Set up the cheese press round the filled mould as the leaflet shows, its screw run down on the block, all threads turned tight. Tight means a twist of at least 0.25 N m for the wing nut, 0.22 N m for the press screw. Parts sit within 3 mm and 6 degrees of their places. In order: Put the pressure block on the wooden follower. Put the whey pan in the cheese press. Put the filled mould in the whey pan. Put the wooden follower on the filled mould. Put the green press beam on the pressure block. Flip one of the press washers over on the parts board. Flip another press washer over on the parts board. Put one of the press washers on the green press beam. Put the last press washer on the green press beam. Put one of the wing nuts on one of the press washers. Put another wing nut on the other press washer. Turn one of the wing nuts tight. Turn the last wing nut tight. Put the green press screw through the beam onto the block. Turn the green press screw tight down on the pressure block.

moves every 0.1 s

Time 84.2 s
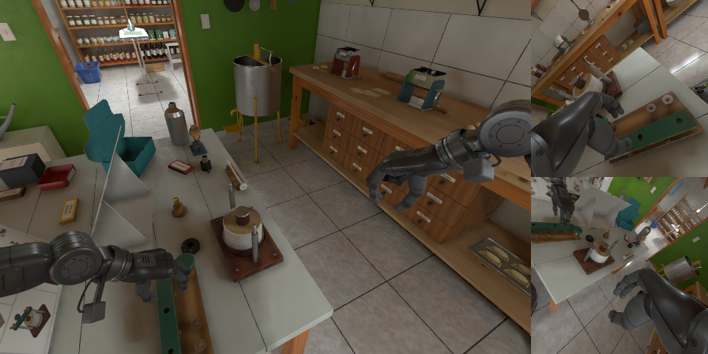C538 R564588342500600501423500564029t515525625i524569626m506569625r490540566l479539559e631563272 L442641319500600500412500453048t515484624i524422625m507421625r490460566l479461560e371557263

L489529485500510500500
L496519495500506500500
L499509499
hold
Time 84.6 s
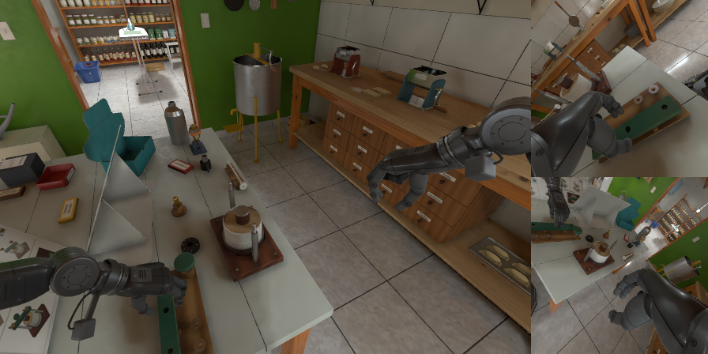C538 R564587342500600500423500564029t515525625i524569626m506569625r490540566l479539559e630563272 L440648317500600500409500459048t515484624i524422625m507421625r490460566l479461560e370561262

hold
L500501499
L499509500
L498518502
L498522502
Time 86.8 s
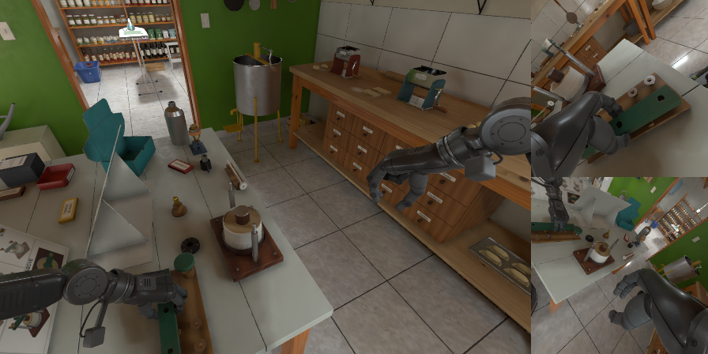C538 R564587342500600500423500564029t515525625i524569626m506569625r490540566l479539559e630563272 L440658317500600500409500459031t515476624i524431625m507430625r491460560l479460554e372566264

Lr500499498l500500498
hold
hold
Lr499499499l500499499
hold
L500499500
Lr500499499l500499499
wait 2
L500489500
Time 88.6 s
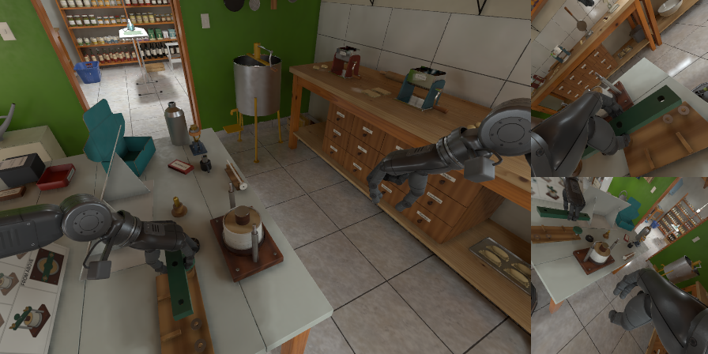C538 R564588342500600501423500564029t515525625i524569626m506569625r490540566l479539559e630563272 L451625331500600500409500458031t515476624i524431625m506430625r490458556l478458551e375553272

L535472546e533487542
L537476547
L538478549501499500500
L537481548
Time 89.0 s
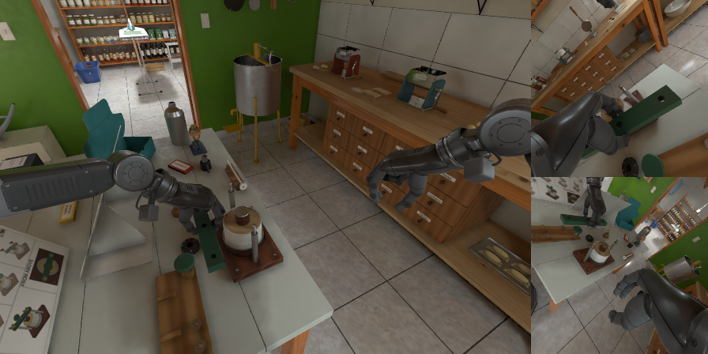C538 R564588342500600500423500564029t515525625i524569626m506569625r490540566l479539559e630563271 L465615351500600500409500458031t515476624i524431625m506430625r490458556l478458551e390549288

L537483548
L536486548501499500500e552503534
L534493544e553504529
L523504532
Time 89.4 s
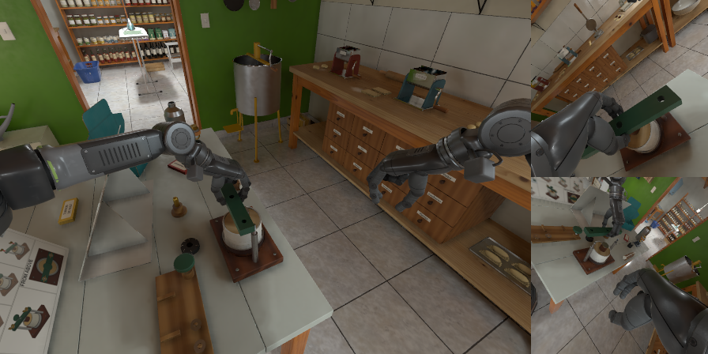C538 R564588342500600500423500564029t515525625i524569626m506569625r490540566l479539559e630563271 L480611370500600500410500457031t515476624i524431625m506430625r490458556l478458551e410551301

L512513516
L502511505
L498503500
hold
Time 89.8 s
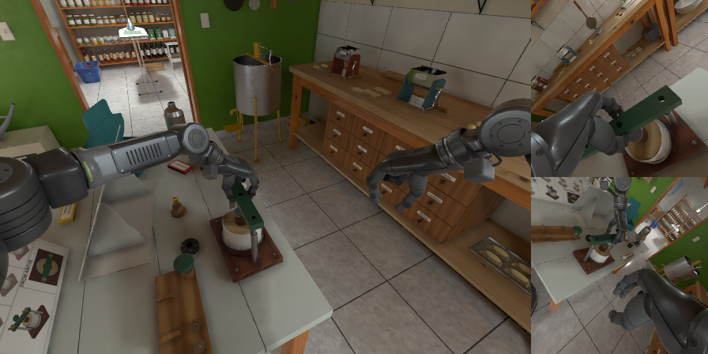C538 R564588342500600500423500564029t515525625i524569626m506569625r490540566l479539559e630563271 L483615374500600500410500457031t515476624i524431625m506430625r490458556l478458551e415554304

hold
hold
hold
hold
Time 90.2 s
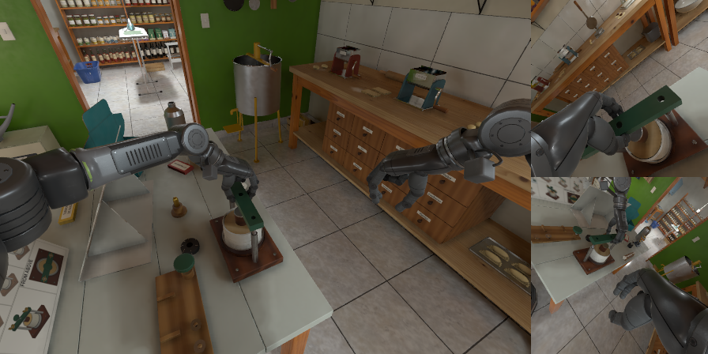C538 R564588342500600500423500564029t515525625i524569626m506569625r490540566l479539559e630563271 L483615375500600500410500457031t515476624i524431625m506430625r490458556l478458551e415554304

hold
hold
L498499498500499500500
L498501498500498500500
L498503498500498500500
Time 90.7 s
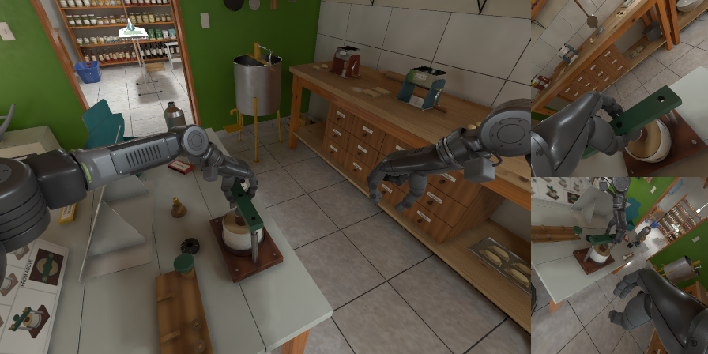C538 R564588342500600500423500564029t515525625i524569626m506569625r490540566l479539559e630563271 L483616374500600500411500455031t515476624i524431625m506430625r490458556l478458551e415554304

L499503498
L499504499
L499504499
L499504499
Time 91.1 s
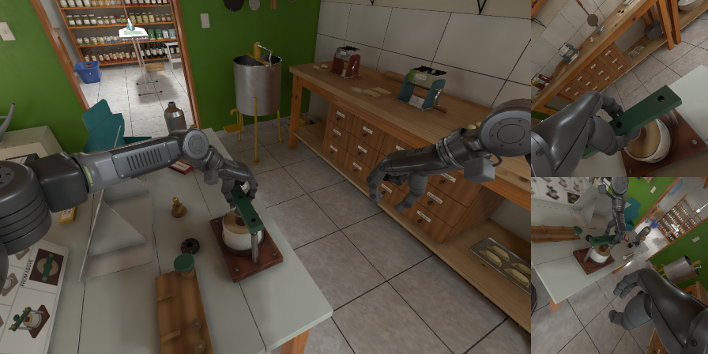C538 R564588342500600500423500564029t515525625i524569626m506569625r490540566l479539559e630563271 L483618375500600500411500455031t514476624i524431625m506430625r490458556l478458551e415555304

L499505498
L500504498
L500503498
L499504498
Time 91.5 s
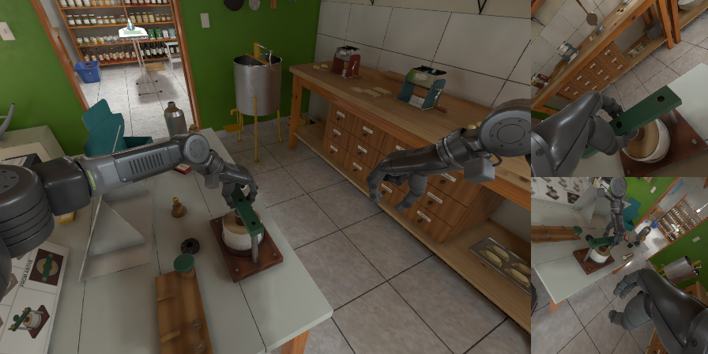C538 R564588342500600500423500564029t515525625i524569626m506569625r490540566l479539559e630563271 L483621374500600500411500455031t514476624i524431625m506430625r490458556l478458551e415557304

L499504498
L499504498
L500503498
L500503498
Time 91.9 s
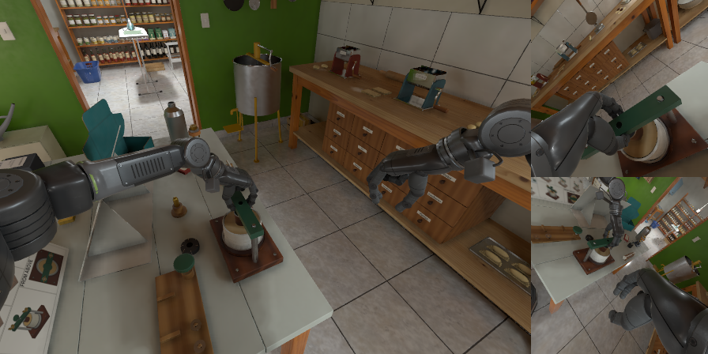C538 R564588342500600500423500564029t515525625i524569626m506569625r490540566l479539559e630563271 L483623374500600500411500455031t514476624i524431625m506430625r490458556l478458551e415559304

L500504498
L500504498
L500504498
L500503498
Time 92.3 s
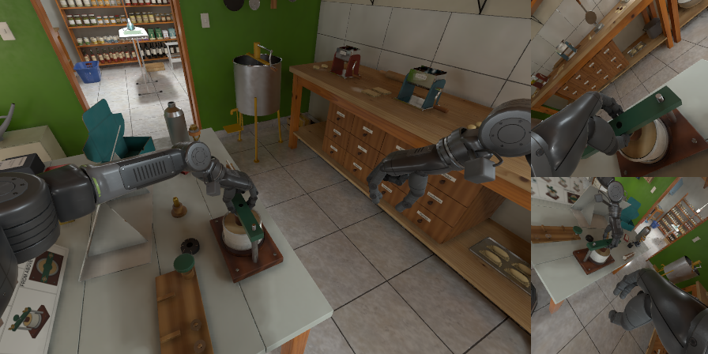C538 R564588342500600500423500564029t515525625i524569626m506569625r490540566l479539559e630563271 L483626374500600500411500455031t514476624i524431625m506430625r490458556l478458551e416560304

L499501498
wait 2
L499500498t502485496i499508498m500507498
Lt500497500i500501500m500501500
Lt500501500i500499500m500499500
Lt500501500i500498500m500498500
Lt500502500i500498500m500498500
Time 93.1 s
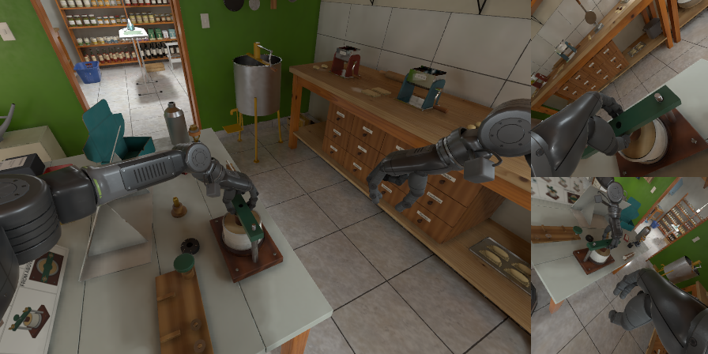C538 R564588342500600500423500564029t515525625i524569626m506569625r490540566l479539559e630563271 L483626374500600500411500455035t514478624i524428626m506428625r490458556l478458551e416561304

Lt500502500i500498500m500498500
Lt500504500i500497500m500497500
Lt501503500m500498500r500501502l500501501
Lr500500504l500502504
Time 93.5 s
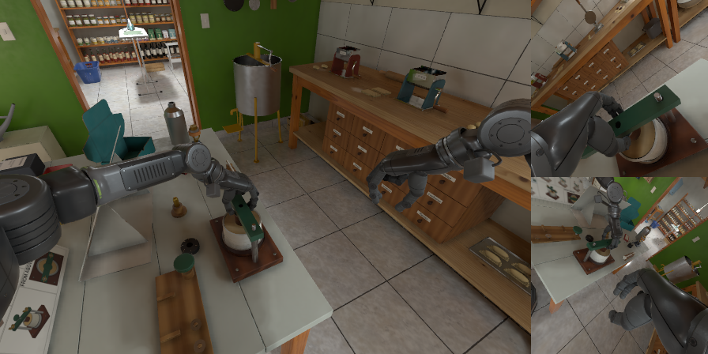C538 R564588342500600500423500564029t515525625i524569626m506569625r490540566l479539559e630563271 L483627374500600500411500455041t514481624i524425626m506425625r490458557l478459551e416561304

Lr500501503l501503504
Lr500501506l501501505
hold
Lr500501504l500500503
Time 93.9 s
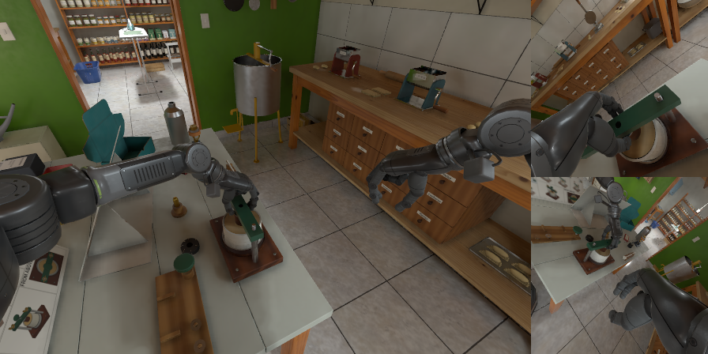C538 R564588342500600500423500564029t515525625i524569626m506569625r490540566l479539559e630563271 L483626374500600500411500455042t515482624i524425626m506425625r490460563l479460557e416561304

Lr500500502
Lr500500502l500500502
L499498499
L499491499
L499483498t500498500i500502500m500502500e499486500
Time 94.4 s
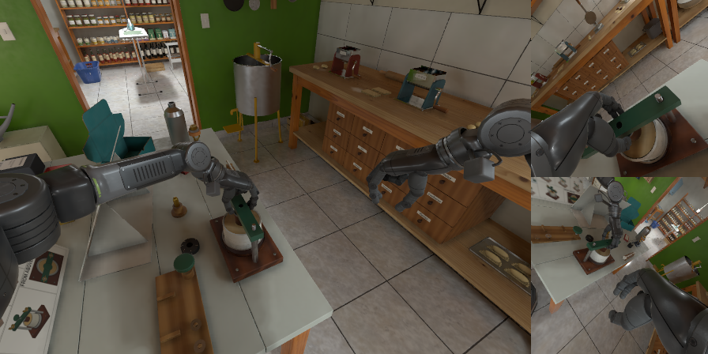C538 R564588342500600500423500564029t515525625i524569626m506569625r490540566l479539559e630563271 L483625374500600500411500455042t515482624i524425626m506425625r490460566l478461559e416560304

L497476490500499500500t501495499m500502499e490481497
L494476478t500499500m500501500e479477491
L489484460t501495499i500503499m500503499e466478484
L485495445500499500500t501488498i499507499m500506499r500500498l501500498e459478477
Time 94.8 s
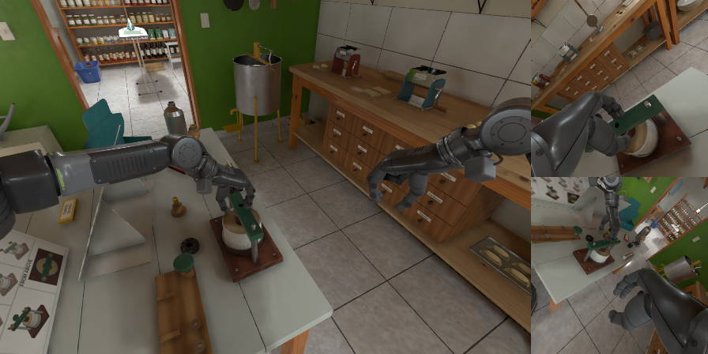C538 R564588342500600500423500564029t515525625i524569626m506569625r490540566l479539559e630563271 L480617364500600501411500454034t515477624i523428625m506428625r490460566l478461559e407551301

L482507436t500501500i500501500m501500500r500500501l501500500e459482474
L483510435t499504501i500498501m500498501r500500501e463483473
L484512436499499500500m500497501e469484474
L485514435e473488475
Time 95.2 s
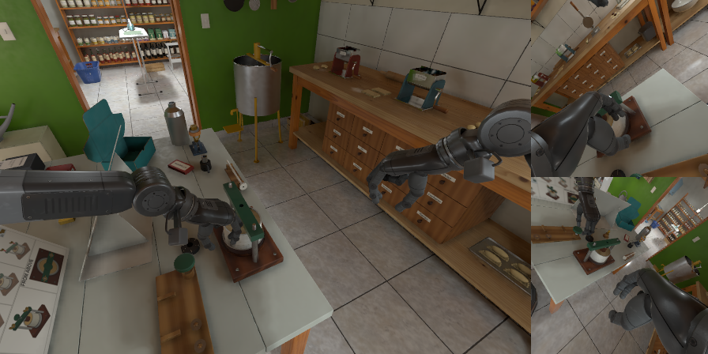C538 R564588342500600500423500564029t515525625i524569626m506569625r490540566l479539559e630563271 L474621338500600501412500452036t515478624i523428626m506428625r490460566l479461559e393544290

L485515437499499500500
L484519437
L484526440500499500500
L485532444500499500500
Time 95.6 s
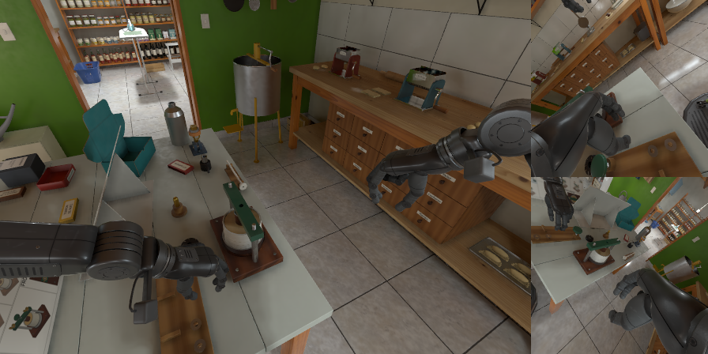C538 R564588342500600500423500564029t515525625i524569626m506569625r490540566l479539559e630563272 L468629316500600501413500451036t515479624i523428626m506428625r490460566l479461559e381546279

L488540453
L491547464499499500500
L494545477
L497534489500499500500
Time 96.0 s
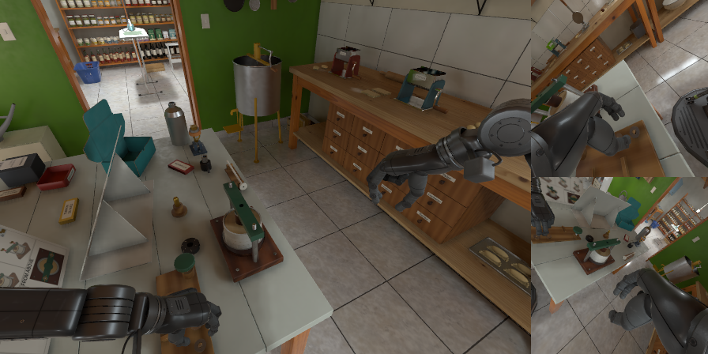C538 R564588342500600501423500564029t515525625i524569626m506569625r490540566l479539559e630563272 L465648301500600500413500450036t515479624i523428626m506428625r490460566l479461559e376563272

L499519497
L499508499
hold
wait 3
L500499501
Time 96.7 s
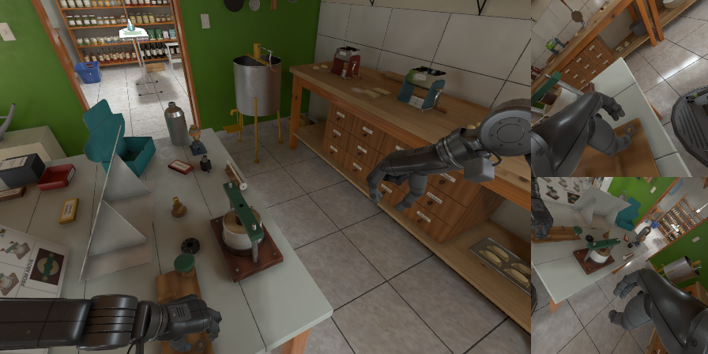C538 R564588342500600501423500564029t515525625i524569626m506569625r490540566l479539559e630563272 L464652300500600500414500450036t515479624i523428626m506428625r490460566l479461559e376567271

hold
hold
hold
L497507499
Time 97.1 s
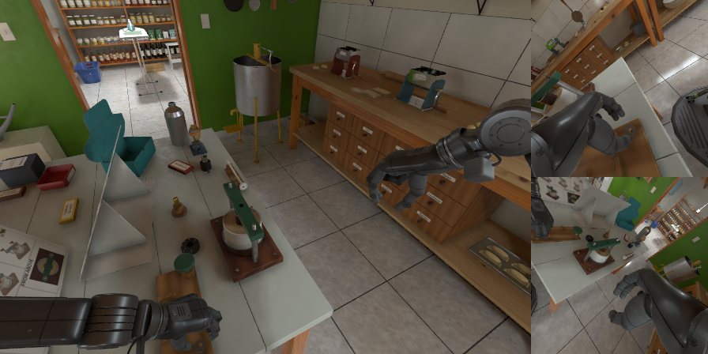C538 R564588342500600501423500564029t515525625i524569626m506569625r490540566l479539559e630563272 L464651301500600500414500450036t515479624i523428626m506428625r490460566l479461559e376567271

L496515500
L496520500
L499518500
L499511500
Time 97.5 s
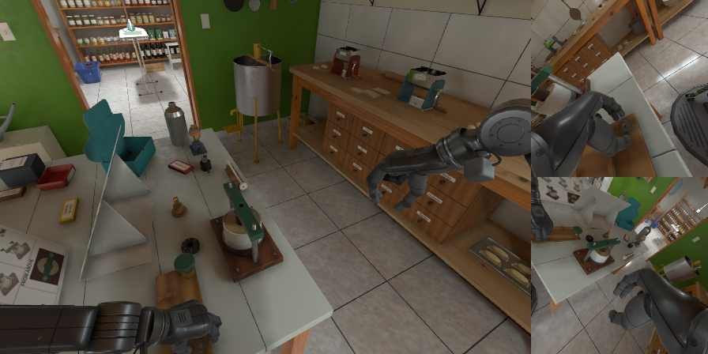C538 R564588342500600501423500564029t515525625i524569626m506569625r490540566l479539559e630563272 L464659301500600500414500450036t515479624i523428626m506428625r490460566l479461559e376571271

hold
hold
L500499499t500497500i500504500m500503500
Lt500491500i500506500m500508500
Lt500489500i500507500m500510500
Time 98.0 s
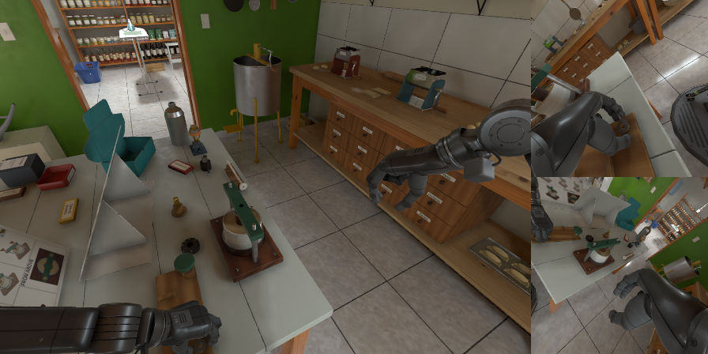C538 R564588342500600501423500564029t515525625i524569626m506569625r490540566l479539559e630563272 L464659301500600500414500450030t515476624i523431626m506431625r490460566l479461559e377572271

Lt500495500i500507500m500505500
Lt501500500i500503500
Lt501496499i500503499m500501499r500500499
Lr500500497l500500498
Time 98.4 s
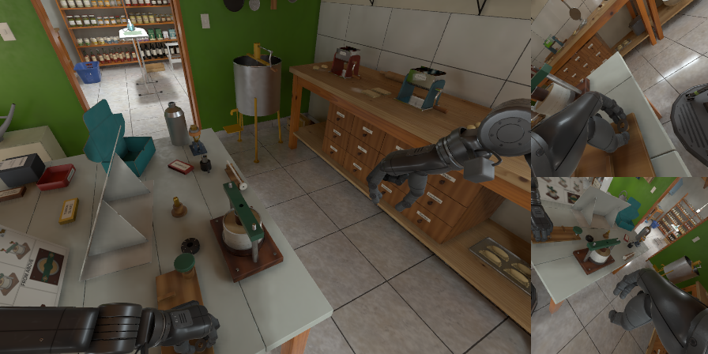C538 R564588342500600501423500564029t515525625i524569626m506569625r490540566l479539559e630563272 L464659301500600500414500450021t515472625i524436626m506436625r490460566l479461559e377572271

Lt500494498m500502499
Lt500495499r500500497l500500497
Lr500500497
Li500503499l500499498
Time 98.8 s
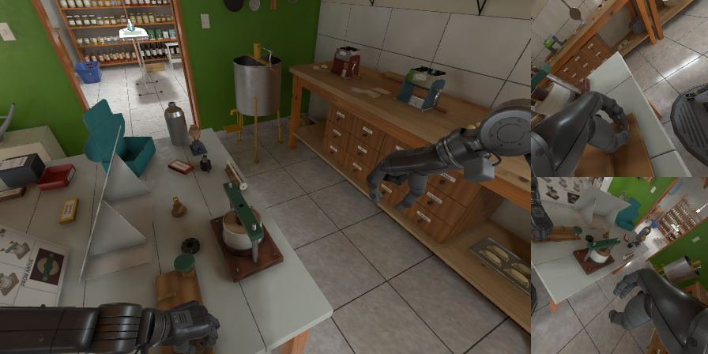C538 R564588342500600501423500564029t515525625i524569626m506569625r490540566l479539559e630563272 L464659301500600500414500450020t515471624i524436626m506436625r490460562l479460556e377572271

hold
hold
L500490500t501492498i499504499m500504499r500499499l500500499
L501478503t501491498r500499498l500500498e499483504
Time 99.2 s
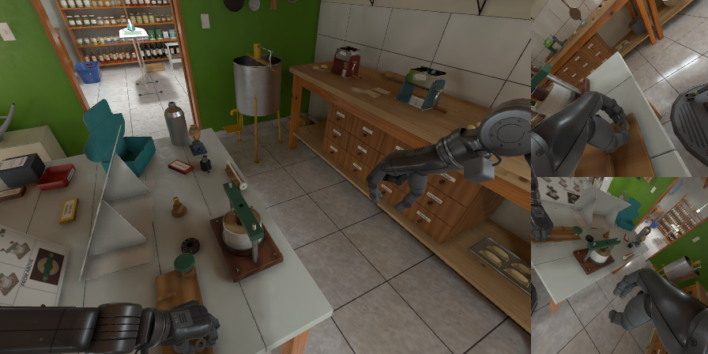C538 R564588342500600500423500564029t515525625i524569626m506569625r490540566l479539559e630563272 L464658301500600500414500449019t515471624i524437625m506437625r490460561l479460555e376571271

L507465513501501500500t501490498m500504499r500500497e504472513
L513459524i500503499m500503499r500499497l500499498
L519456534500502500500t499505502i500499501m500499501r500501507l500501506
L518465532t500503501m500499501r500501507
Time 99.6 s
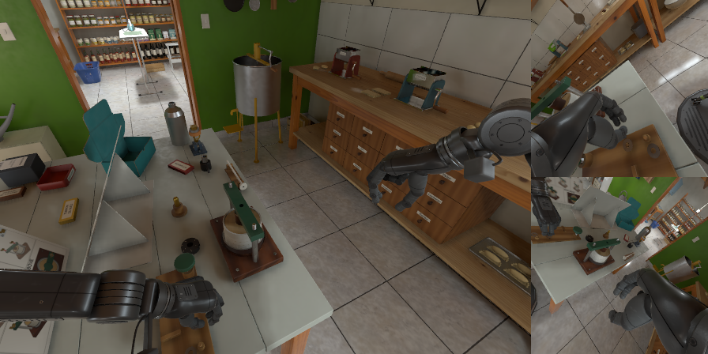C538 R564588342500600501423500564029t515525625i524569626m506569625r490540566l479539559e630563272 L468643309500600501413500451006t516462623i523441624m506441624r491459559l478460554e380559278

L511480519t499505501m500498501l500501505
Lm500499501
Lr500500501l501500501
Lt500503500i500499500m500498500
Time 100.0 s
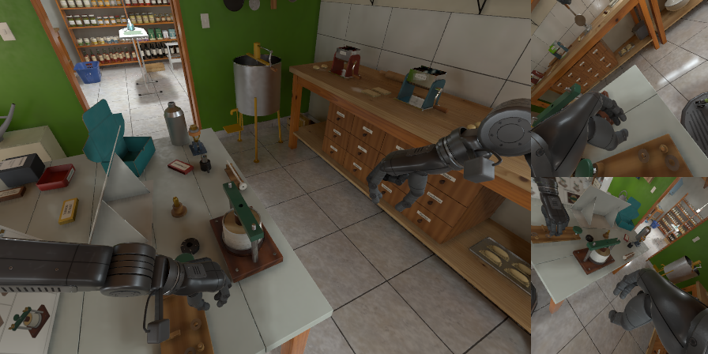C538 R564588342500600500423500564029t515525625i524569626m506569625r490540566l479539559e630563271 L471639314500600500413500451013t515467624i523439625m506439625r491460565l478461559e383554282

L496502498500497500500t500508501i500493500m500493500
L492507498500492500500t500511501i500489500m500489500
L487513497500484500500t500509500
L482517495500478500500
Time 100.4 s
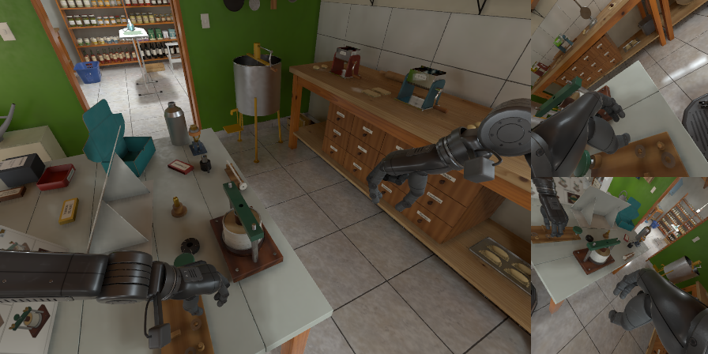C538 R564588342500600500423500564029t515525625i524569626m506569625r490540566l479539559e630563271 L468641313500600500419500442033t515477625i523429625m506429625r491460566l479461560e380559279

L480519494500475499500
L479520495501474499500
L482517496501478500500
L486514497500483500500
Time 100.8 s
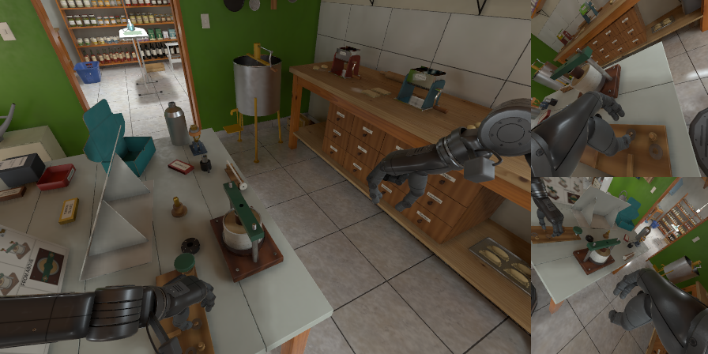C538 R564588342500600501423500564029t515525625i524569626m506569625r490540566l479539559e630563272 L461649312500600500443500418036t515478624i523428625m506428625r491460566l479461560e376572270

L492508498500491500500
hold
hold
hold
L500500499500500500500
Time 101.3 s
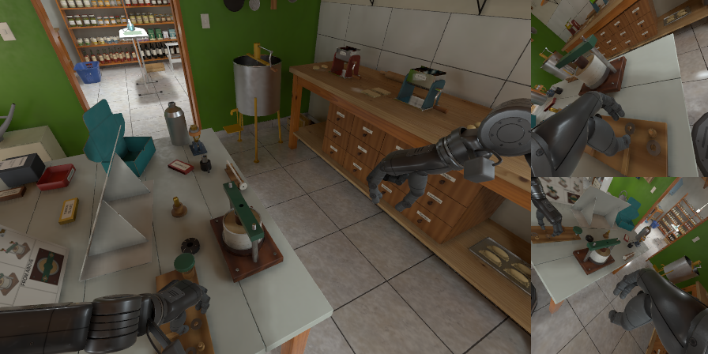C538 R564588342500600500423500564029t515525625i524569626m506569625r490540566l479539559e630563272 L459651311500600500449500414036t515478624i523428625m506428625r491460566l479461560e375574268

hold
L500505499
L500512500500500501500e504505504
L500518500e505508505
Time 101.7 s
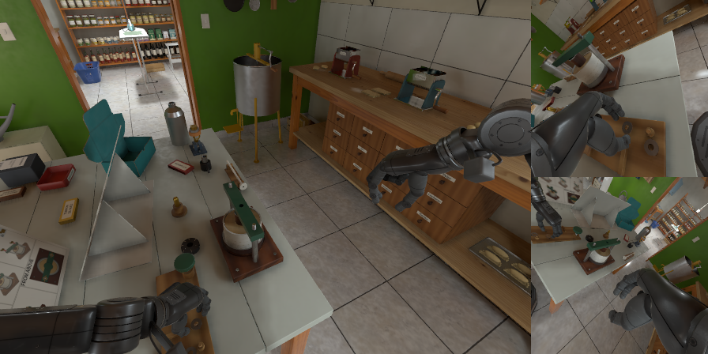C538 R564588342500600501423500564029t515525625i524569626m506569625r490540566l479539559e630563272 L459654311500600500450500414036t515478624i523428625m506428625r491460566l479461560e376576268

L499518501
L499514500
hold
hold
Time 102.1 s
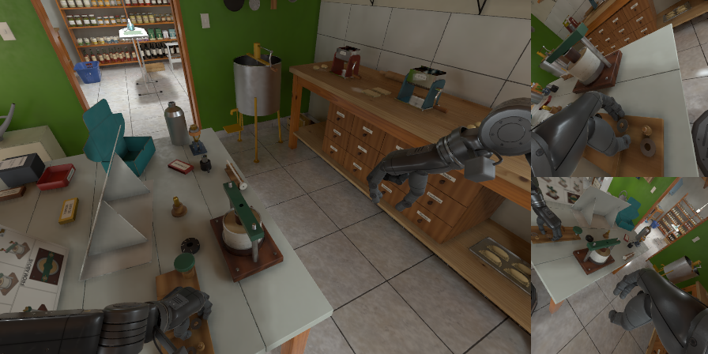C538 R564588342500600501423500564029t515525625i524569626m506569625r490540566l479539559e630563272 L459659311500600500450500414036t515478624i523428625m506428625r491460566l479461560e377578269

Lt500499500i500501500m500501500
Lt500494500i500507500m500507500
Lt500492500i501509500m500508500
Lt501496499i500502499m500502499r499500499l500500499
Lt500500501i500502500m500502500r499500500l500501500
